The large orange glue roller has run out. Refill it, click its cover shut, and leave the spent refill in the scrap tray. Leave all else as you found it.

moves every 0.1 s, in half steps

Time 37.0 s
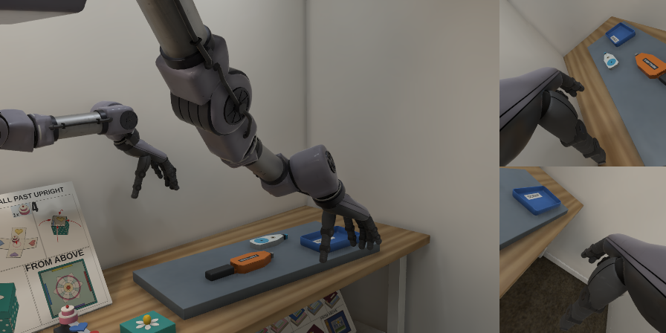C512 R545603512500600500573500568096t515488623i526605624m505606625r484606622l460602603e486516438 L437584577500600500427500432096t515512623i526395624m505394625r484394622l460398603e371530496

hold
Lt507496501i500497499m500499500
Lt537474501i501491496m500491499r500496499
Lt558443487i503475486m500478495r499486495l499495497
Lt550418467i504468477m500461483r497472485l498490493
Lt511412453i504470475m500464479r497469480l496483486
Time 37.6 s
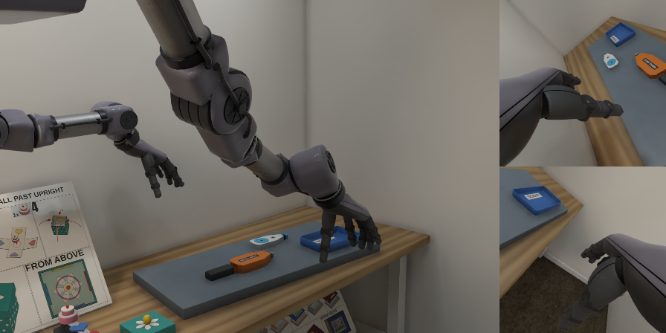C512 R545603512500600500573500568096t515488623i526605624m505606625r484606622l460602603e486516438 L437584577500600500427500432074t574461612i528373613m505370620r482379616l459393600e371530496

Lt486438464i502484485l496484484
Li501496496m500491491r499491492l498493493
Lt489491496i500499499m500500499
Lt494503506i499510509m500530520r501513510l500499498
Lt490510513i498515513m500585516r506560520l505525514
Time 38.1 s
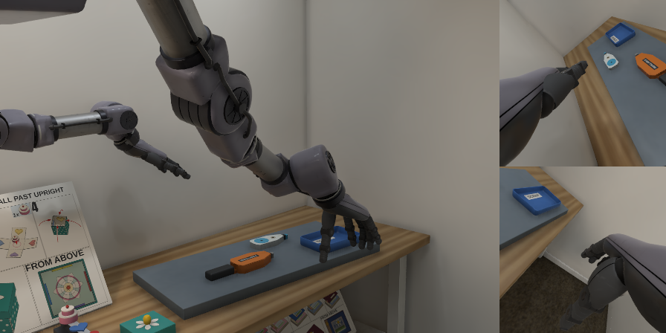C512 R545603512500600500573500568096t515488623i526605624m505606625r484606622l460602603e486516438 L437584577500600500427500432027t560400578i530361602m505355609r480361603l457382591e371530496

Lt482517516i497527518m500606475r509598491l514566506
Lt477516512i498520512m500577444r507586450l516580473
Lt483512508i499513507r503543439l510553449
Lt490505501i499506503
Lt497504500m500500493
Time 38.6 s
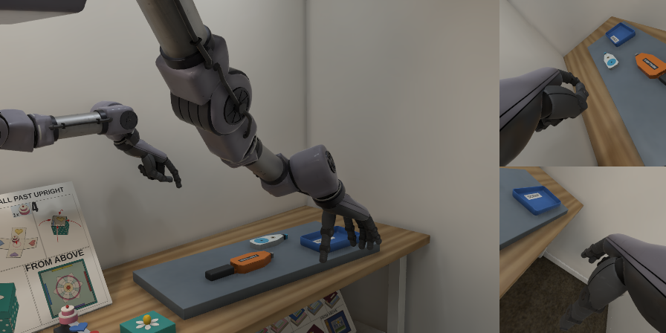C512 R545603512500600500573500568096t515488623i526605624m505606625r484606622l460602603e486516438 L437584577500600500427500432000t534420595i527388620m505460569r489463561l473464558e371530496

Lt498502500m500499495
R510484500496496502500 L513494492501506498500t499502500
R523460502490490503500 L535482478501514496500
R535432505485482504500 L560470464500522493500m500500499
R537416509483474507500 L574462454501528491500
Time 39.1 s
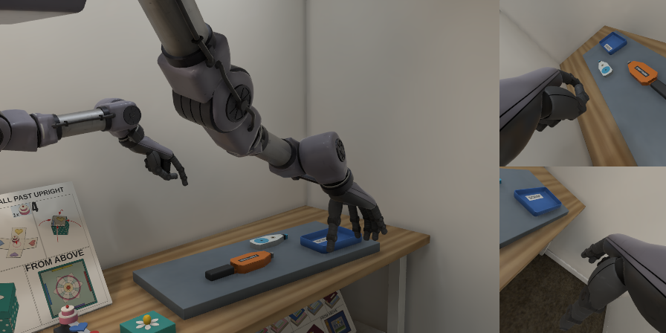C512 R549595512499600494568505573096t515488623i526605624m505606625r484606622l460602603e487514439 L443580573503600501421502438000t533422594i526390621m505459564r489462559l473464554e373531494

R528412512484470508500 L580460449503530490500
R517414514489466509500 L583458449503532490500
R503422517493464510500 L582458450501532488500
R499426519497462510500 L585458450501532488500
R494430518500464510500 L583458449500532490500
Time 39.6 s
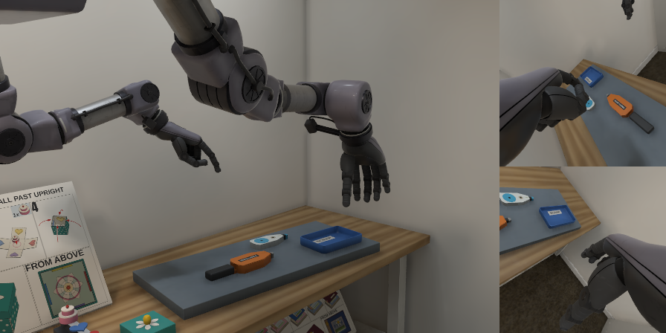C512 R552574515495599485543516589096t515488623i526605624m505606625r484606622l460602603e492509443 L465570560512599501408512462000t533422594i526390621m505460564r489462559l473464554e385534490

R492434519503464510500 L584458447500532490500
R489438519505464506500 L582458450503532490500
R488440516507464505500 L582458450503532490500
R485440514507464505500 L582458450500532490500
R485440514507464505500 L582460450500532490500
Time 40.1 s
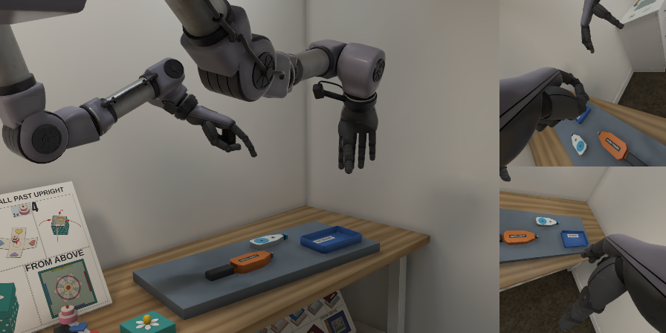C512 R549558520494599487511513599096t515488623i526605624m505606625r484606622l460602603e495504445 L487559547520598498403520490000t533422594i526390621m505460564r489462559l473464554e404534487

R486440517509464504500 L585458450501532488500
R485444514510466503500 L585458450501532488500
R485444511512466501500 L582458450503532490500
R483446510512466501500 L582458450503532490500
R486452510510468500500 L574464454501528491500
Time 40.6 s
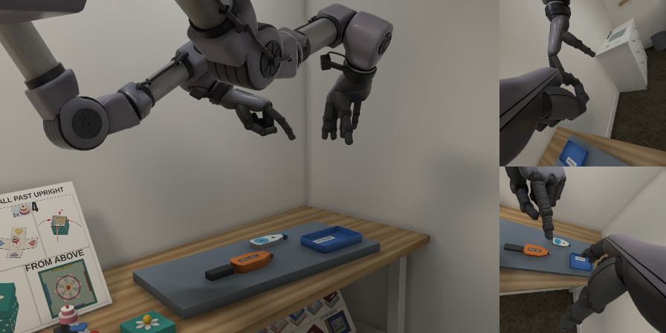C512 R545543524496600495479504598096t515488623i526605624m505606625r484606622l460602603e498501447 L509548534528596493406529519000t533422594i526390621m505460564r489462559l473464554e423528485

R489458509509474501500 L563468463500524493500
R493474507506484502500 L539480476501516496500
hold
R498498499500498500500 L501498498
L500500500498500499500
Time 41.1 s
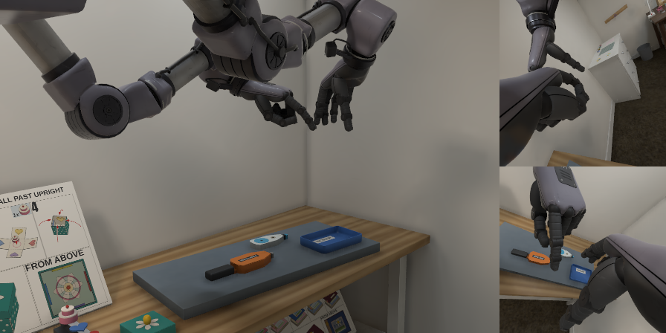C512 R543537525497600499466500594096t515488623i526605624m505606625r484606622l460602603e500498448 L518543529530595490410532530000t533422594i526390621m505460564r489462559l473464554e431525485

R500500500 L500500500
hold
hold
B499500505
B498500518
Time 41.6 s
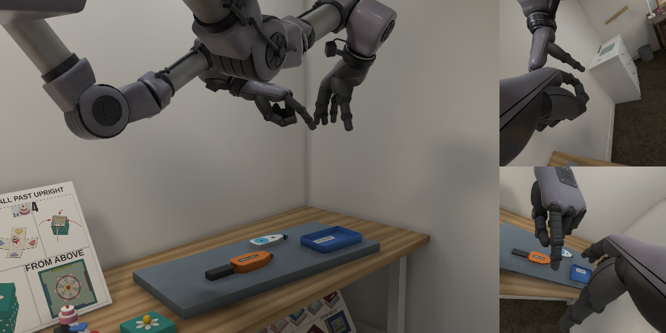C512 R543537525497600499466500594096t515488623i526605624m505606625r484606622l460602603e499498448 L517543529531594490410533530000t533422594i526390621m505460564r489462559l473464554e430525485

B496501535
B493501551
B491502562
B491501568
B491501569
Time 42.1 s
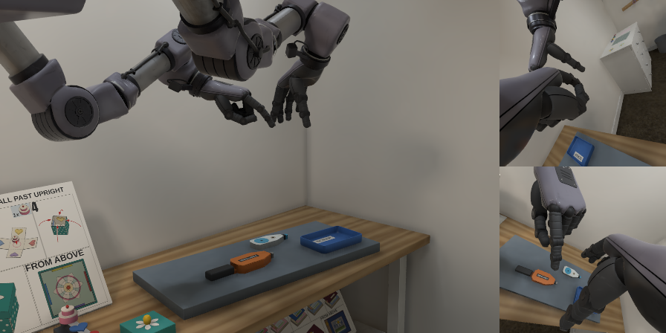C512 R522537541497600498452500587096t515488623i526605624m505606625r484606622l460602603e490498460 L496544541532594494407533515000t533422594i526390621m505460564r489462559l473464554e415525484

B492501564
B493501553
B495501540
B498501520
hold
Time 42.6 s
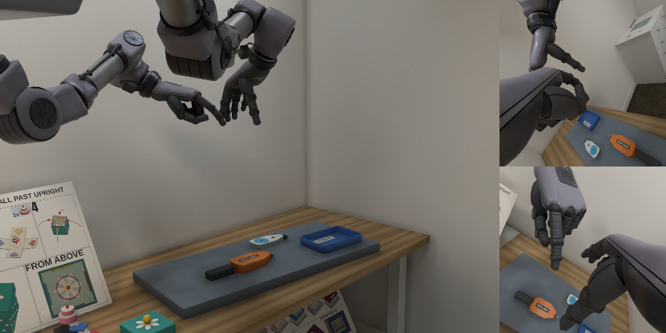C512 R493537556498600498435500576096t515488623i526605624m505606625r484606622l460602603e479498469 L468544551533594501406533497000t533422594i526390621m505460564r489462559l473464554e401525480

hold
hold
hold
hold
R500502500 L500502500
R500508500e500508500 L500508500e500508500
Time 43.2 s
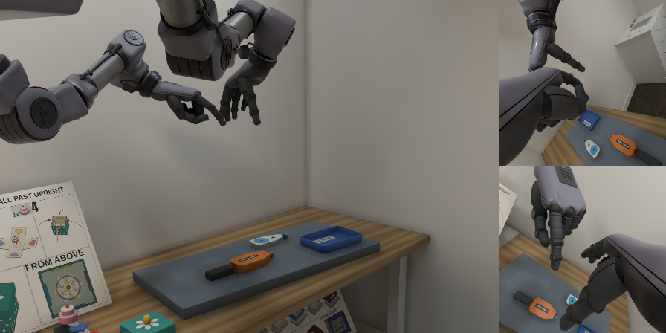C512 R493537557497600498436500577096t515488623i526605624m505606625r484606622l460602603e479498469 L468544551533594501406533497000t533422594i526390621m505460564r489462559l473464554e402525480

R500518500e500518500 L500518500e500518500
R500528500e500528500 L500528500e500528500
R500534500e500536500 L500534500e500536500
R500542500e500544500 L500542500e500544500
R500550500e500546500 L499550498e499546498
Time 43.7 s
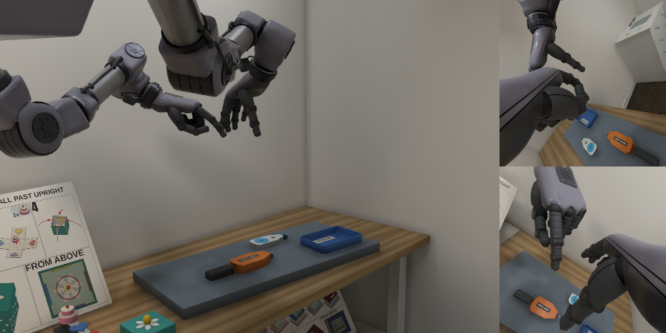C512 R493545557497600498436500577096t515488623i526605624m505606625r484606622l460602603e479506469 L468551551533594501406533497000t533422594i526390621m505460564r489462559l473464554e402532480

R500556500e501546497 L500556500e498546497
R500552500e500544500 L500552500e499544498
R499546498e500544500 L500546500e500544500
R500540500e500542500 L500540500e500542500
R500538500e500542500 L500538500e500542500
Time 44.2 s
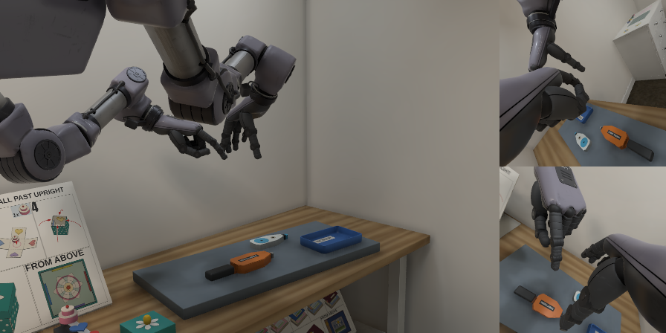C512 R493558556497600498436500577096t515488623i526605624m505606625r484606622l460602603e479517469 L468564551533594501406533497000t533422594i526390621m505460564r489462559l473464554e401544480

R500542500e500542500 L500542500e500542500
R500544500e500542500 L500544500e500542500
R500544500e500542500 L500544500e500542500
R500540500e500542500 L500540500e500542500
R500540500e500542500 L500540500e500542500
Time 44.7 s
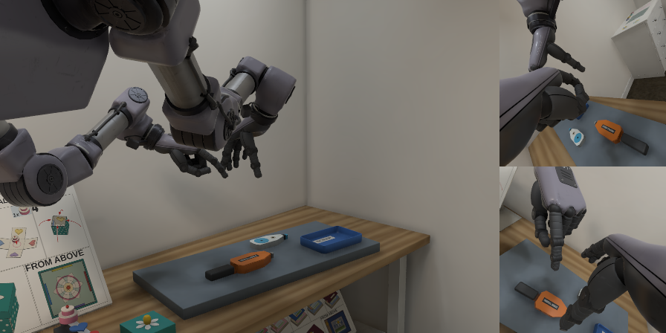C512 R493569556497600498436500577096t515488623i526605624m505606625r484606622l460602603e479528469 L468575551533594501406533497000t533422594i526390621m505460564r489462559l473464554e401555480

R500540500e500542500 L500540500e500542500
R500542500e500542500 L500542500e500542500
R500542500e500544500 L500544500e500544500
R500544500e500542500 L500544500e500544500
R500544500e500544500 L500542500e500544500
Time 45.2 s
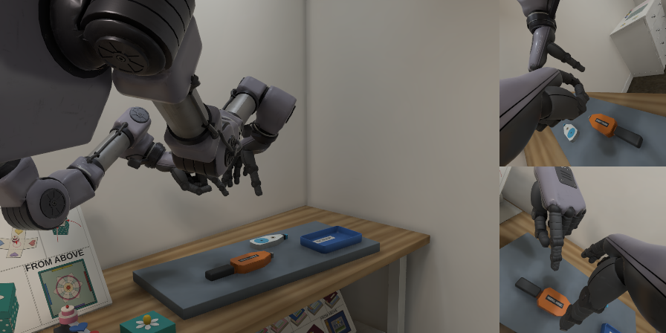C512 R493578556497600498436500577096t515488623i526605624m505606625r484606622l460602603e479539469 L468585551533594501406533497000t533422594i526390621m505460564r489462559l473464554e401566480

R500544500e500544500 L500544500e500544500
R500542500e500544500 L500544500e500544500
R500544500e500544500 L500544500e500544500
R500542500e500542500 L500542500e500544500
R500542500e500542500 L500542500e500544500
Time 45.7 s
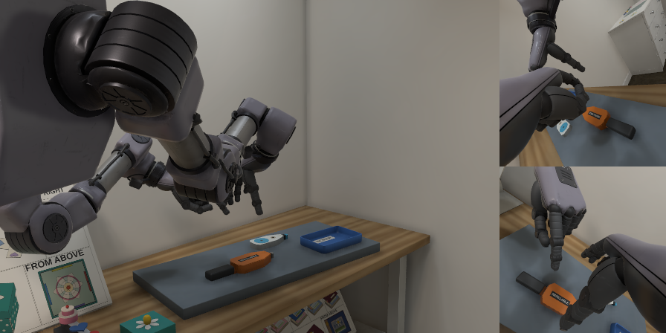C512 R493591556497600498436500577096t515488623i526605624m505606625r484606622l460602603e479551469 L468597551533594501406533497000t533422594i526390621m505460564r489462559l473464554e401577480

R500542500e500542500 L500542500e500542500
R500542500e500542500 L500540500e500542500
R500544500e500542500 L500542500e500542500
R500540500e500542500 L500542500e500542500
R500540500e500542500 L500542500e500542500
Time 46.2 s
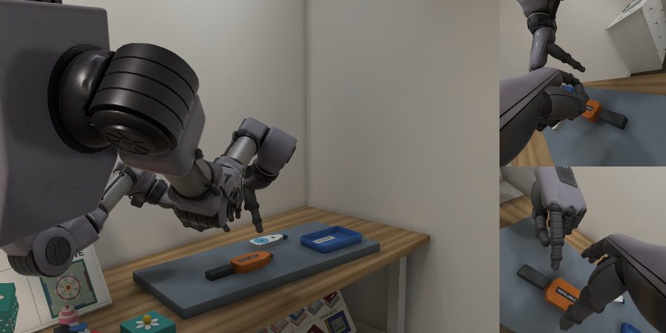C512 R493602556497600498436500577096t515488623i526605624m505606625r484606622l460602603e479562469 L468608551533594501406533497000t533422594i526390621m505460564r489462559l473464554e401588480

R500536500e500542500 L500538500e501542502
R500530500e499540503 L500530500e501540502
R500522500e499530503 L500522500e501532502
R500512500e500516500 L500510500e501516502
hold
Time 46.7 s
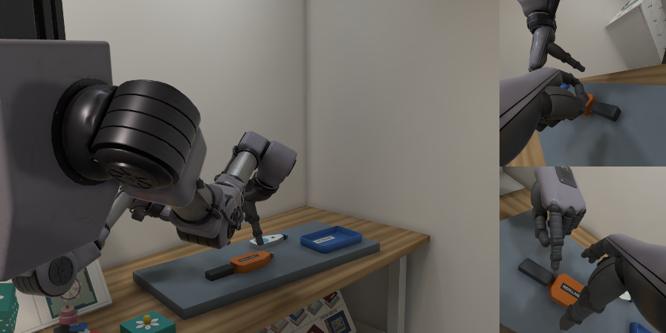C512 R493608556497600498436500577096t515488623i526605624m505606625r484606622l460602603e479570469 L468615551533594501406533497000t533422594i526390621m505460564r489462559l473464554e402596480

hold
hold
R500502500
L500502500
R498512501t500503501i500497501m500497500r500497500l500498501 L498514501
R496538505t500506501i499494501m500493500r501493500l501495502 L495538503
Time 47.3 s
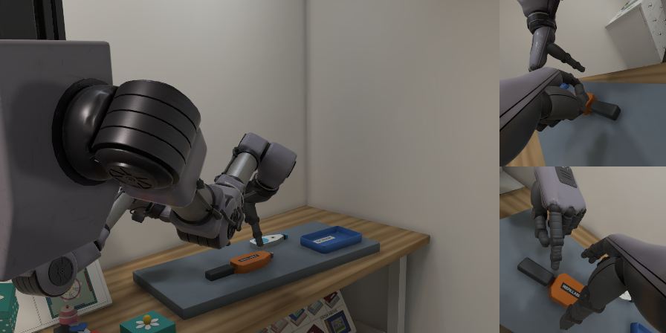C512 R493609557497600498436500577096t515488623i526605625m505606625r484606622l460602603e479570469 L468616551533594501406533497000t533422594i526390621m505460564r489462559l473464554e401596480

R493560505t500509501i499491501m500490500r501491500l501493503 L493558505500498500500
R493568505t500510500i499490500m500489500r501490500l501494503 L493564505
R495564503t500511500i499490500m500489500r501490500l501495503 L496558501
R498546501t500511500i499490500m500490500r501489500l501493503 L494544499
R500524500t500511500i499490500m500490500r501489500l502493502 L495530496
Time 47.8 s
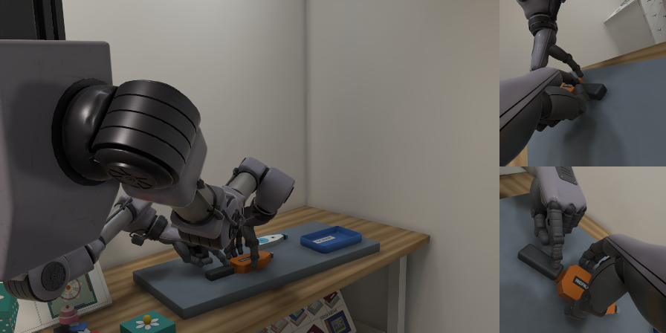C512 R492625558497600498436500576067t515506624i524587626m505588625r486588622l463591608e480570469 L466630552533594501406533496000t533422594i527388620m505460564r489462559l473464554e398598479

Rt500511500i499489500m500489500r501489500l502492501 L492526496
Rt500511500i499489500m500489500r501489500l502491500 L491530494
Rt500499500i499489500m500489500r501489500l502491500 L492534491
Rt500499500i500499500m500496500r500494500l502491500 L493534490i499510504
Rt501515499i500495499m500499499r500499500 L496530491i499513506
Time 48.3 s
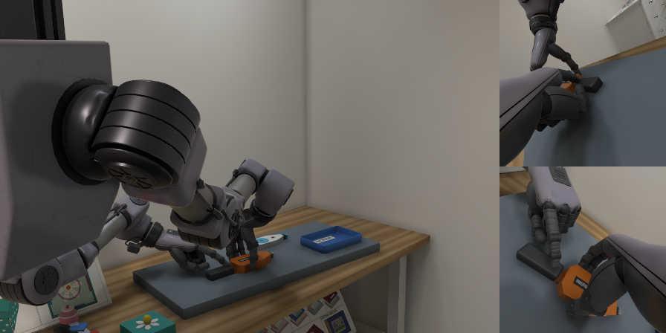C512 R491625558497600498436500577054t515507624i523576626m505576626r487575622l466578609e480570469 L465633552536593502407536496000t533422594i528377615m505460564r489462559l473464554e395600478

Rt502533495i499490498m500498499r500498499 Li498516508
Rt503543489i499482496m500494498r500496499 Li498519509
Rt503540490m500492498 Li498521510
R500496500t503541489i498478495m500488497l501497500 Li497524510
R500490500 Li497526510
R500486500 Li497527510
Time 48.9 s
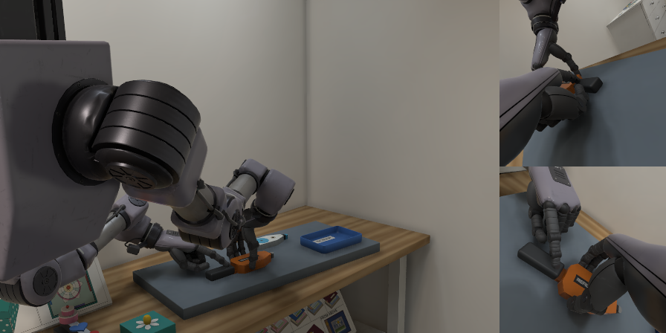C512 R492625558497600498436500577050t515512625i523577626m505577625r487577622l467572609e480570469 L465633552538593502408538496000t533422594i528378616m505460564r489462559l473464554e394600478

R499482498m500489497 Li497528510
R499482496 Li497529510
R499482496
Li497530510
Li497531510
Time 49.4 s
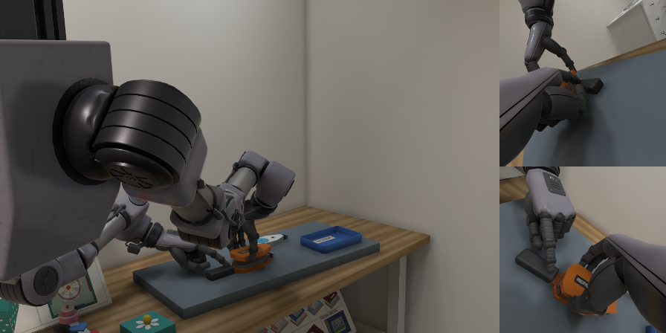C512 R492620558497600498436500577050t515512625i523577626m505577625r487577622l467572609e479570469 L466632552538592502408538496000t533422594i527380617m505460564r489462559l473464554e394600478

Li497532509
Li497533509
Li497534509
Li496535509
R497502492 Li496537508
Li496538508
R495504493 Li496539508
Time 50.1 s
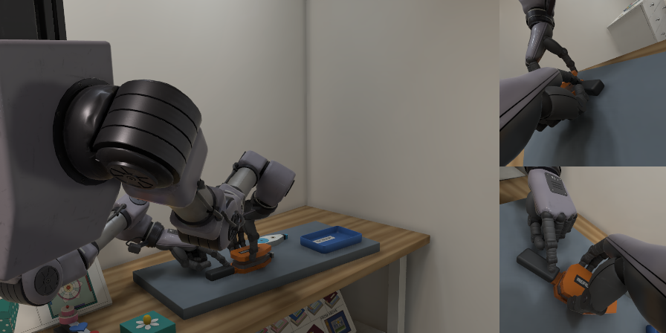C512 R492620558497600498436500577050t515512625i523577626m505577625r487577622l467572609e479571468 L466632552539592502408539496000t533422594i527383618m505460564r489462559l473464554e394600478

hold
hold
R498490497 L497512495
R498480497 L502488499
R498482497 L501460502501500516500
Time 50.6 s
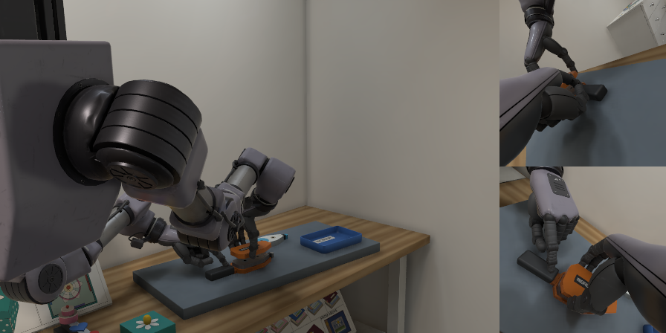C512 R492618557498600498436500577050t515512625i523577626m505577625r487577622l467572609e479571468 L468628552537593501407537496000t533422594i525399624m505460564r489462559l473464554e396599479

L491436508501498516500
L480418524500494522500i499513501
L477402540501488526500i501485499
L485392549503484529500i502475496
L500390546503482529500i502481496
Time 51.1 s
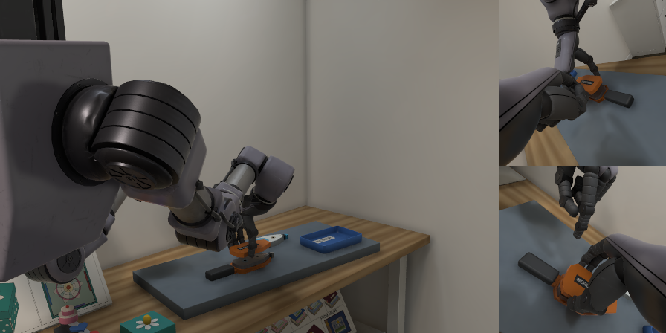C512 R492617557497600498436500577050t515512625i523577626m505577625r487577622l467572609e479571468 L462609559520598504403520489000t533422594i525404625m505460564r489462559l473464554e404593486

L522394539502482528500i501486496
L537392536504480527500
L546394529504480524500
Rt505541488 L550394524505480521500
L544408518505482518500
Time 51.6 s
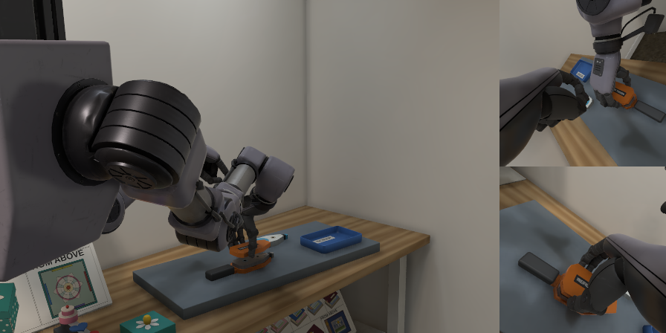C512 R492617557497600498436500577050t515512625i523577626m505577625r487577622l467572609e479571468 L470582568498600508404500472000t533422594i526390621m505460564r489462559l473464554e422572495

L535428512505486514500
L521460505505492507500
L507486503
L500500500
L500502500500500500500
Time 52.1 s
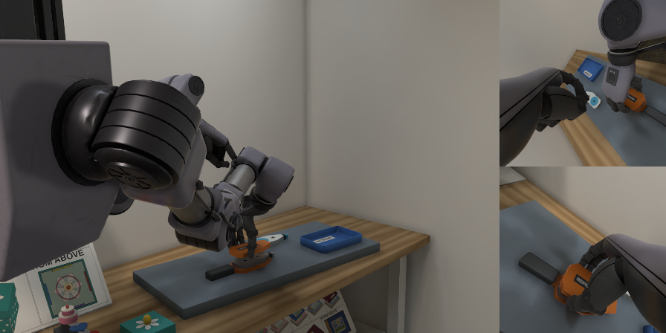C512 R492617557497600498436500577050t516513625i523577626m505577625r487577622l467572609e479571468 L474572569491599510406495466000t533422594i526390621m505460564r489462559l473464554e428563497

hold
hold
R501500502t503540488
R503500505 L500502500
hold
R501498502
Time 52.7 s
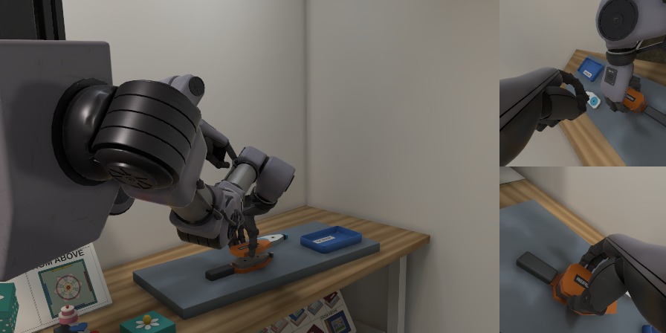C512 R492617558497600498436500577050t516513624i523577626m505577625r487577622l467572609e479570469 L475572569491599510406495466000t533422594i526390621m505460564r489462559l473464554e428564497

hold
hold
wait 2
B501501500
B502503500
B502504500
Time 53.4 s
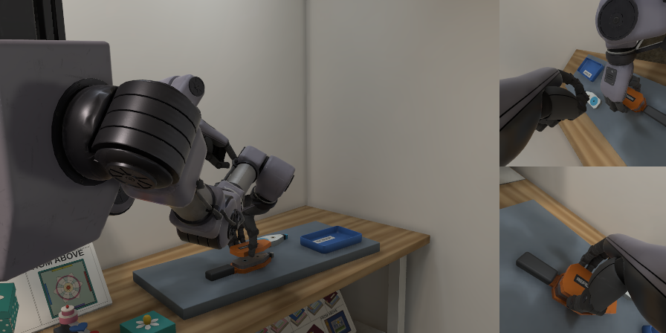C512 R492617558497600498436500577050t516513624i523577626m505577625r487577622l467572609e479570469 L474572570491599510406495466000t533422594i526390621m505460564r489462559l473464554e428564497

R498500501 B502505500
Rt502540489 B503505500
B504506500
B504507501
B504507501
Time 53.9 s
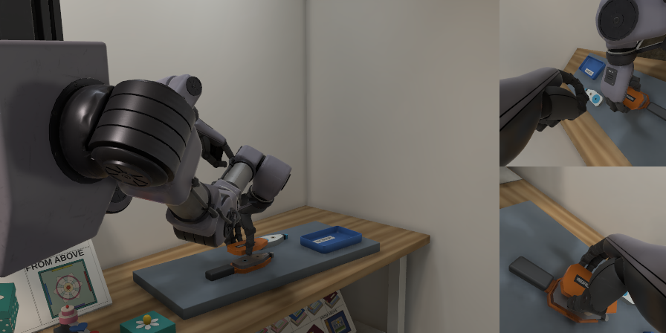C512 R490617561497600498436500576050t515513624i523577626m505577625r487577622l467572609e477570472 L472572573491599510406495466000t533422594i526390621m505460564r489462559l473464554e426564500

B505508501
B505508500
B505509500
B505509500
B506510501
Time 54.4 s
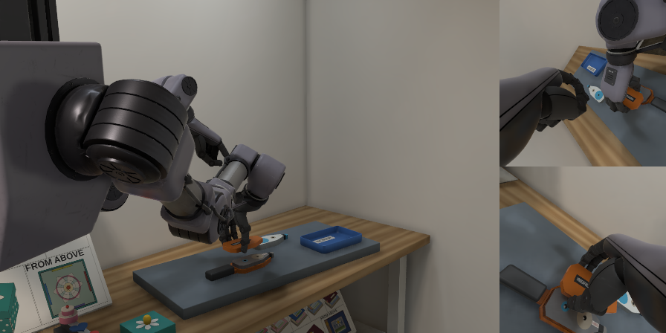C512 R487617565497600498435500576050t515513624i523577626m505577625r487577622l467572609e474570476 L469572577491599510406495466000t533422594i526390621m505460564r489462559l473464554e423564504

B506510501
B506510501
B505510500
B505510500
B505509500
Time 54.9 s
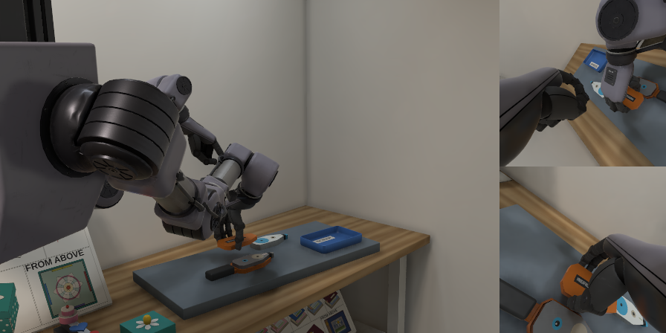C512 R483617570497600498435500576050t515513624i523577626m505577625r487577622l467572609e471570481 L466572582491599510406495465000t533422594i526390621m505460564r489462559l473464554e420564509

B505509501
B505509501
B505508500
L500500500 B505507500
B504507500
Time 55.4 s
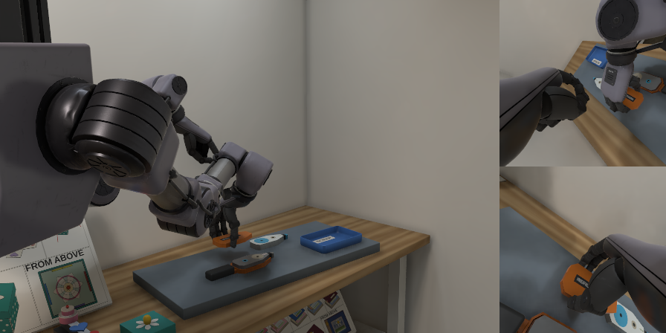C512 R480617575497600498435500576050t515513624i523577626m505577625r487577622l467572609e468570486 L463572586491599510406495465000t533422594i526390621m505460564r489462559l473464554e417564513

B504507501
B503506501
B503505500
B502504500
B502503500
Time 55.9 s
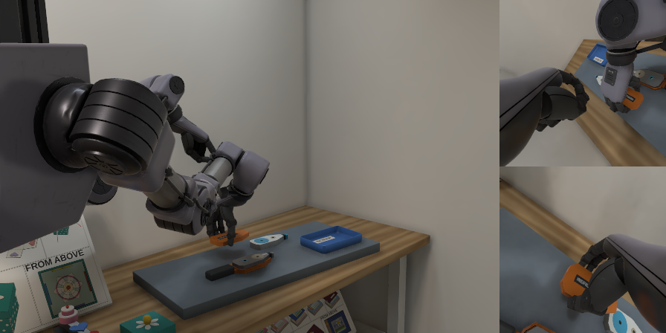C512 R478617577497600498435500576050t515513624i523577626m505577625r487577622l467572609e466570489 L461572589491599510406495465000t533422594i526390621m505460564r489462559l473464554e415564516

hold
B501501500
hold
hold
hold
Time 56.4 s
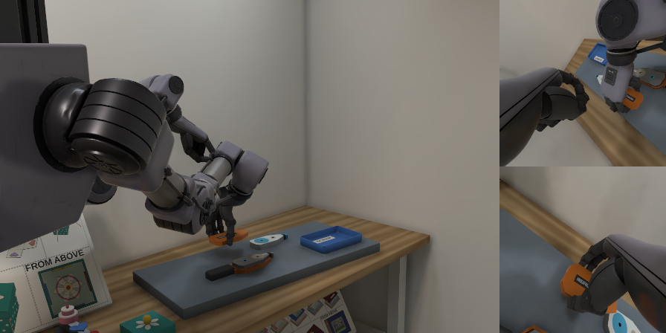C512 R478617578497600498435500576050t515513624i523577626m505577625r487577622l467572609e466570489 L460572590491599510406495465000t533422594i526390621m505460564r489462559l473464554e414564517

hold
hold
hold
hold
Rt504540488r500494499
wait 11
R485512496503502501500
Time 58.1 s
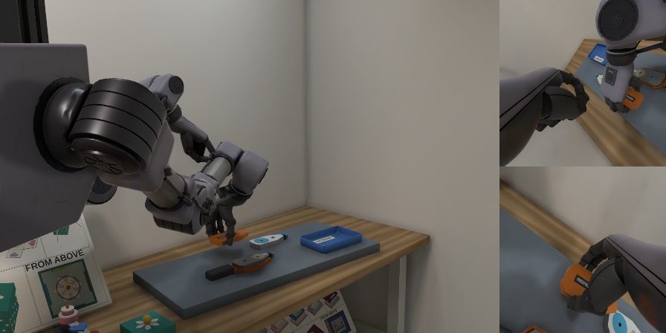C512 R478617578497600498435500576050t515513624i523577626m505577625r487577622l467572609e466570489 L460572590491599510406495465000t533422594i526390621m505460564r489462559l473464554e414564517

R473526492
R474540491503502501500
R488544496
R497538499
R501524502
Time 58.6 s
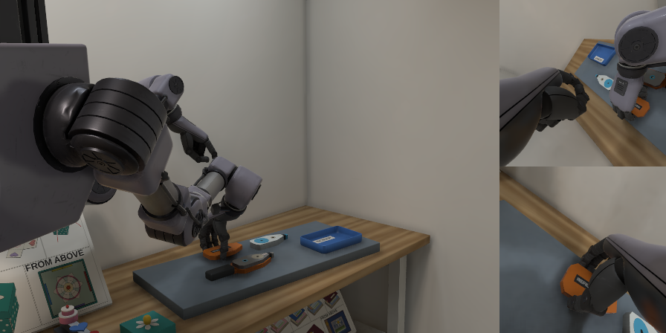C512 R473627577497600500436498577050t515513624i523577626m505577625r487577622l467572609e462575486 L460572590491599510406495465000t533422594i526390621m505460564r489462559l473464554e414564517

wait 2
R499504498
hold
Rt503531493i499483497m500492498r500496499
R500502500t501511499i500494499m500497499r500499500
Rt500499500i500501500m500501500r500501500
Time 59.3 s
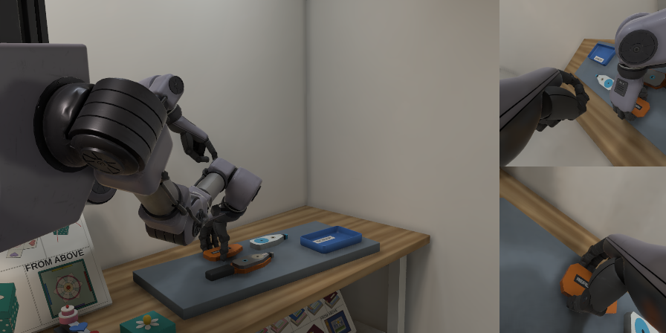C512 R474627577497600500436499577050t516512624i523578626m505578625r487577622l467572609e462574487 L460572590491599510406495465000t533422594i526390621m505460564r489462559l473464554e414564517

Rl500501500
R501502497t500499500m500501500r500501500l500502500
Ri500501500r500501500
Rt500497500i500502500m500503500r500503500l499504500
R501498497t500493500i501506500m500507500r499506500l498508500
